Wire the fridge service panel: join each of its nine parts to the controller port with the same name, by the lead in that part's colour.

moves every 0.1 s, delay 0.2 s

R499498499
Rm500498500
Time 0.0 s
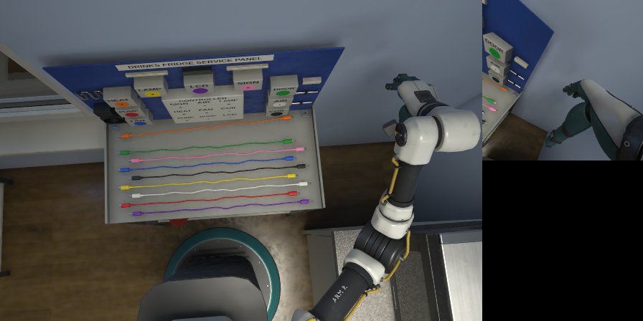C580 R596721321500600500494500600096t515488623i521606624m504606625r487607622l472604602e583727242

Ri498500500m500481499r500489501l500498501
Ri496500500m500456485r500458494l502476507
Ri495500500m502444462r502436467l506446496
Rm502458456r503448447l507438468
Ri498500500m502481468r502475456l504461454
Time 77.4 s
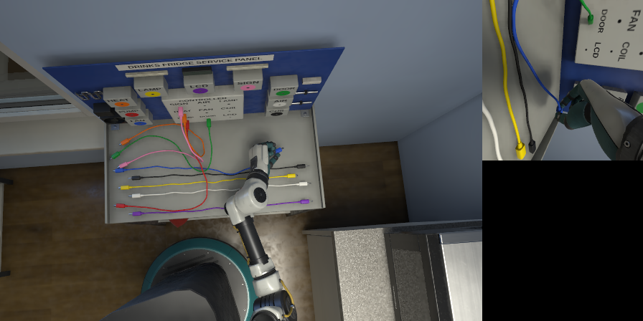C580 R532803312569563536453501588000t515536624i516559626m507544570r490540563l479539556e527774197

R459475506500475501500t503524490i504476490m500500497l500500498
R459477506500475501500t504526489i503474488m500500497r500501497l500501498
R459478506500475502500m500500497l500501498
R459478507500474502500m500501498
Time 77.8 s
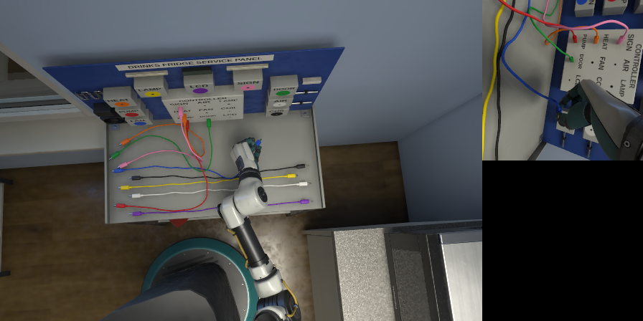C580 R514792315549565558423501564000t514536624i518558626m507544566r490540559l479540553e529773198

R461480508500474501500m500501498r500501499l500501499
R462481509501474501500
R464484510500475501500
R470488511500477501500t505525489r499501499
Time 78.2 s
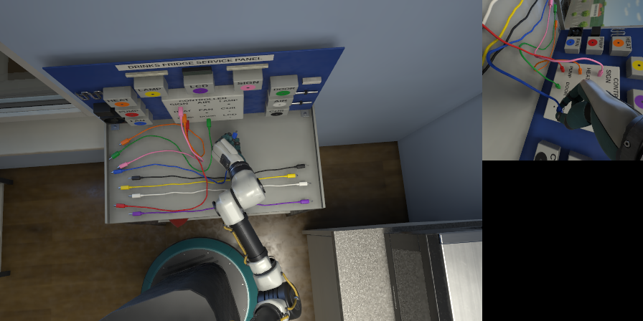C580 R497784318525565572406499533000t514536624i516558626m507545563r490541557l478541551e529772204

R476491511500480501500
R483493510500484501500
R489495509500487501500
R494497508t505522491i505477490r500501500
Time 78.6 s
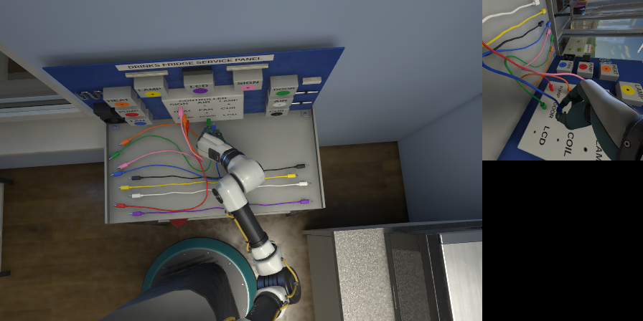C580 R484779323501564577400498502000t514536624i516558626m507545563r490542556l478542551e529769215

R497498508500497500500t504514495i503485494
R498499505t503512496i502488496
R499499503
hold
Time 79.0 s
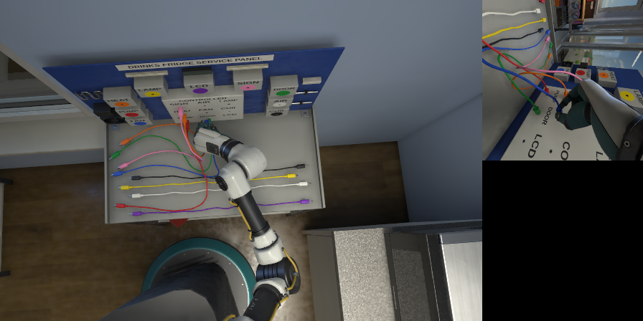C580 R480778326491564576400497491001t516536624i516558626m507545563r490543556l478542551e528767221

R499498500
hold
hold
R500499501503499500500
R500499503505498500500
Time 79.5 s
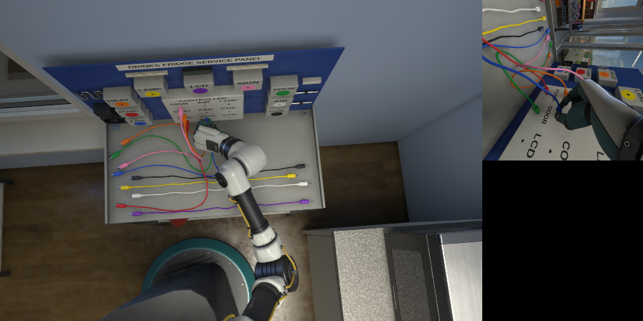C580 R480778328491564576400497490001t516536624i516559626m507545562r490543556l478542551e528767222

R500499505
R499498505
R499498506501500501500
R499499506
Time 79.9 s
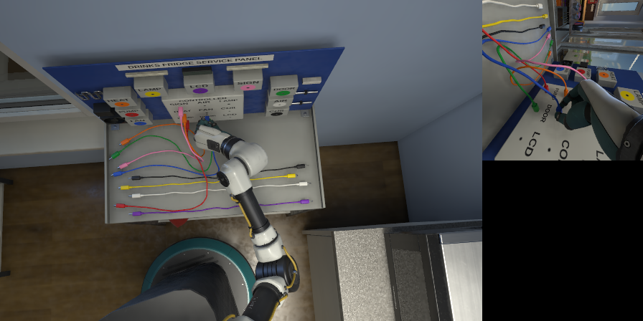C580 R480778329490561579401498489001t516536624i516559626m507545562r490543556l478542551e528767222

R499498505t500514496i502485495
Rt500516494i503483493
Rt500518493i504480492
Rt500521492i504478491
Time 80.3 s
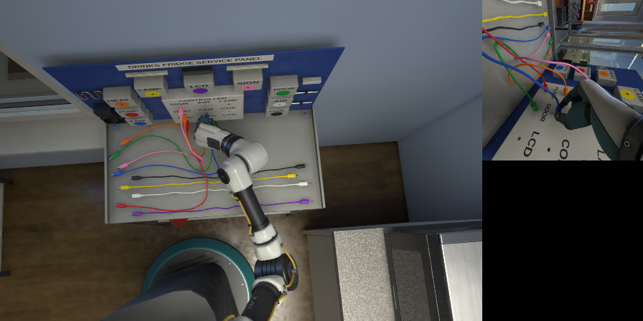C580 R480778330489560579401497488001t517536624i516559626m507545562r490543556l478542551e527767223

Rt500523491i504476490
Rt500525489i502473487
hold
Ri505473488
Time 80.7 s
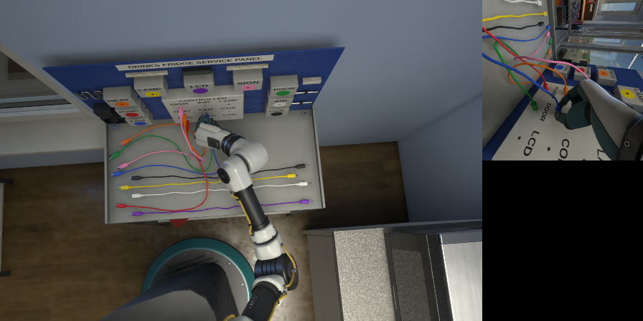C580 R480778331489560579401497488000t517537624i517559626m507545562r490543556l478542551e527766223

hold
R500498503t502533483i506465481
Rt503534482i508463479
R501498505t503534482
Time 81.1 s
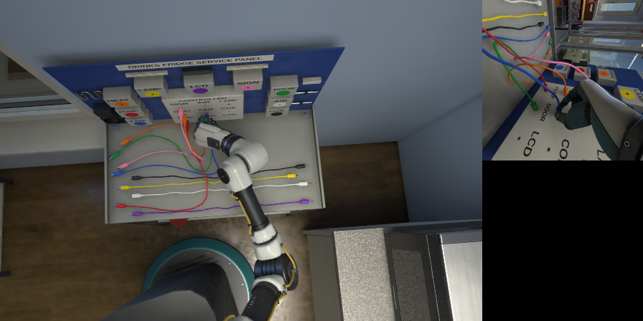C580 R480778331489561579401497488000t517537624i516559626m507545562r490543556l478542551e527767223

R500498506
R500498507
hold
hold
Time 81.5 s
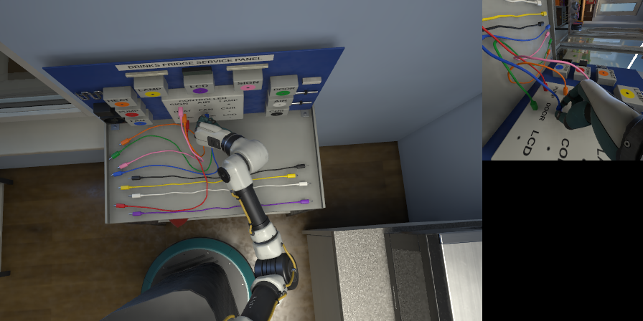C580 R480778331489561579401497488000t517538624i516559626m507545562r490543556l478542551e527766224

R501500506
R502500507
R502500509
R501499510t501533482i508462478
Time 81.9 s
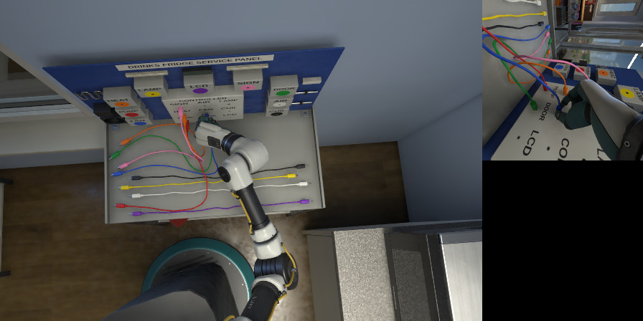C580 R481778331488561579401497488000t517538623i516559626m507545562r490543556l478542551e527766224

R501499512
R501500512
R501500512501501499500t502532483i508461478
R501501511
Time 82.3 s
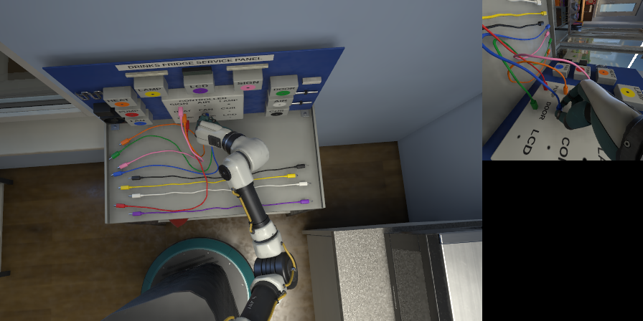C580 R481778332488561578401496488000t518540623i516560626m507545562r490543556l478542551e527766225

hold
hold
R500500506
R500500505
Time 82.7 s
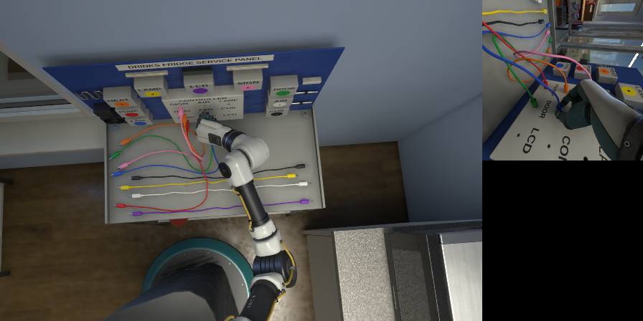C580 R481778333488561579401497488000t519540623i516561626m507545562r490543556l478542551e526765226

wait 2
R501500506
R501500508
R501500509
R501500510
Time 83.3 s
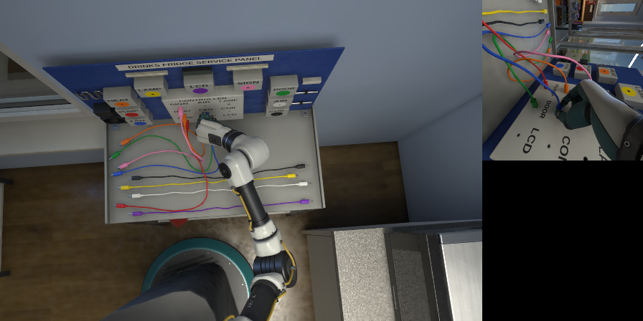C580 R481778333488561579401497488000t518540623i516561626m507545562r490543556l478542551e527766225

R501500511
R501499511
R501498510
R501497510
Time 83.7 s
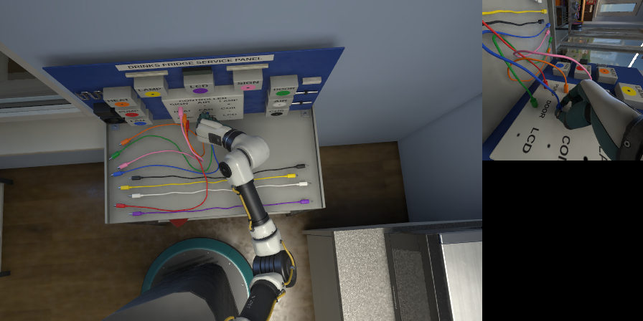C580 R481778333488561578401497488000t519540623i516561626m507545562r490543556l478542551e526765226

R501498509
R501499508
hold
hold
R500499504
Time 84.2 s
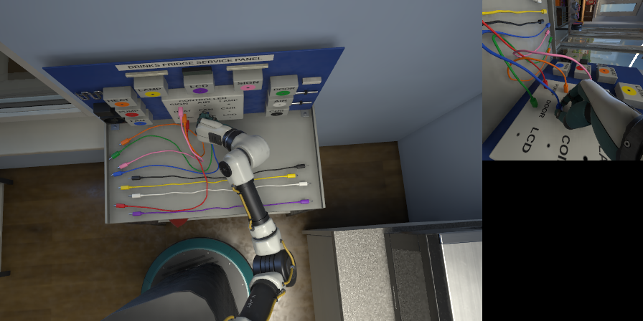C580 R481778334488561578401497487000t520540623i516561626m507545562r490543556l478542551e526765226

R499498501
R499498498
R499498496
R499498496
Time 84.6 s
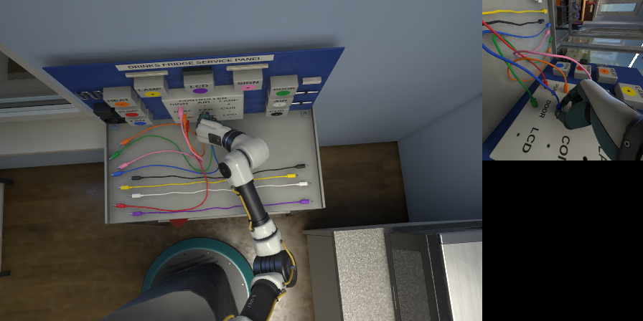C580 R481778333488561579401497488000t519540623i516561626m507545562r490543556l478542551e527765226

hold
hold
Rt501517493i504478492
Rt501500500i500500501
Rt500498500i500502500
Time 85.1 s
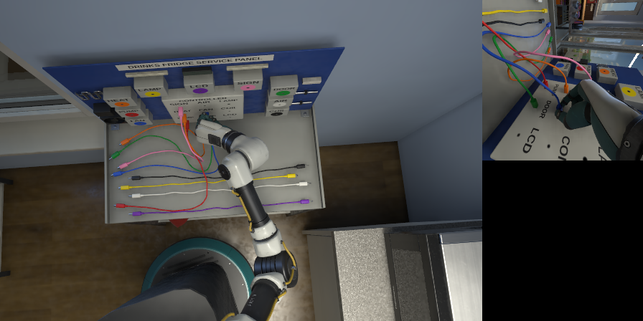C580 R481778333489560579401497488000t518540623i515560626m507545562r490543556l478542551e527766224

Rt500496500i499504499
Rt499493500i499505498m500500502r500499502l500499501
Rt498492500i499504498m500497504r500500504l501498505
Rt498494501i500501499m500500506r500499504l500499503
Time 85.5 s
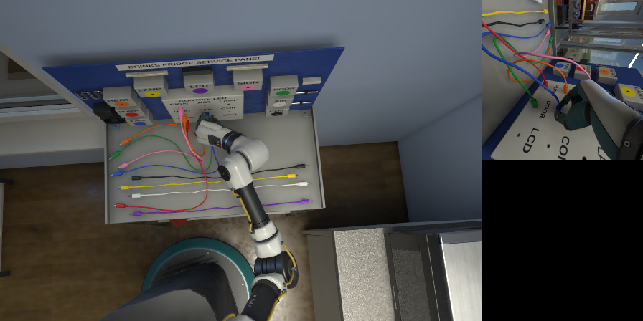C580 R481778332489560579401497489003t518536623i515564626m507545562r490543556l478542551e527766224

Rt498497501i500499500m500498506r500498507l501498506
Ri500498500m499500507
hold
R500494496m499501504r500500502l500500502
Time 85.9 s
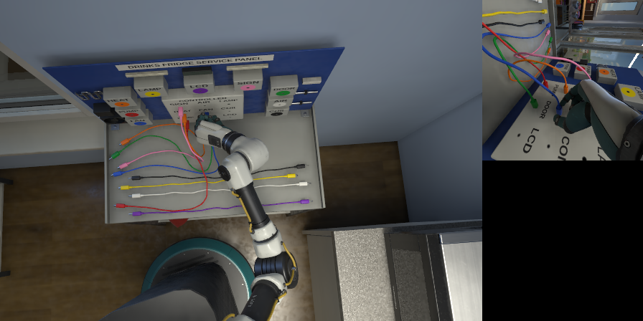C580 R481778332489560579401497489011t516529624i515567625m507544568r490542561l478540555e527766224

R501486490
R504480486500504500500i500499500r500500501
R508479484499510500500
R517484483499518500500
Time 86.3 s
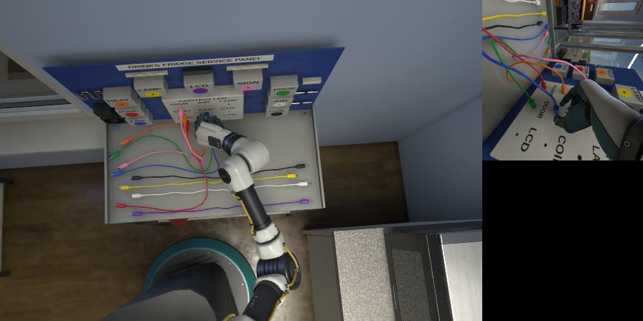C580 R481776331489560579401497489010t516529624i515566625m506543573r490540565l478539559e529766223

R527491480499525500500
R537500477499530499500
R544508474499532499500
R549516472498533499500
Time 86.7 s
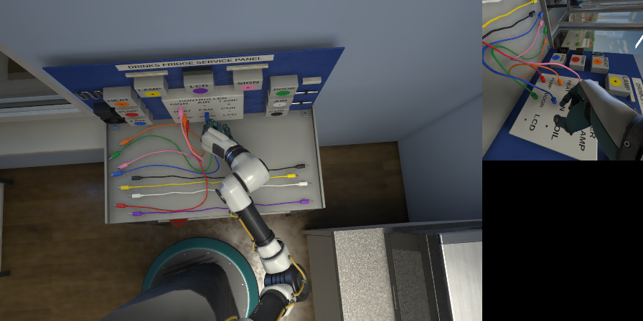C580 R489771324507562578401497511010t516529624i515565625m506543574r490540566l478539559e534766216

R552522472498532498500
R553526472499531498500
R553530471499531498500
R552533471499531498500
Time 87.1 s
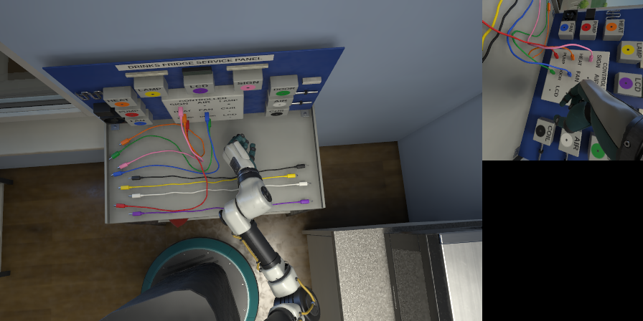C580 R512777312543564564417499556010t516529624i515565625m506543574r490540566l478539559e540767201

R552535471499531498500
R552537472499532498500
R549538474500531498500
R542536477501529498500
